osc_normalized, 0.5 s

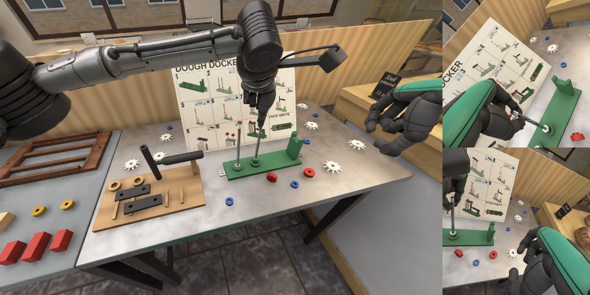R 459 -217 214, 2 18 -98, 99 -17 -1, 15, tips 17 25 106, 17 68 108, 6 44 74, -10 40 66, -21 40 59. L 570 -35 174, 0 -1 -100, -99 16 0, 0, tips 15 -36 124, 17 -54 126, 6 -45 62, -10 -42 56, -22 -41 51. Base. Head 8 28. Camera 211 13 411, 71 12 -69, 13 -99 -4

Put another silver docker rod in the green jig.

[0.000, 0.000, 0.000, 0.000, 0.000, 0.000, 0.67, 0.000, 0.000, 0.000, 0.000, 0.000, 0.000, 0.000, 0.000, 0.000, 0.000, 0.000, 0.000, 0.000, 0.000, 0.000, -0.002, -0.013, -0.005, 0.000, 0.000, 0.000, 1.00, 0.000, 0.000, 0.000, 0.000, 0.000, 0.000, 0.000, 0.000, 0.000, 0.000, 0.000, 0.000, 0.000, 0.000, 0.000, 0.000, 0.000, 0.000, 0.000, 0.000]
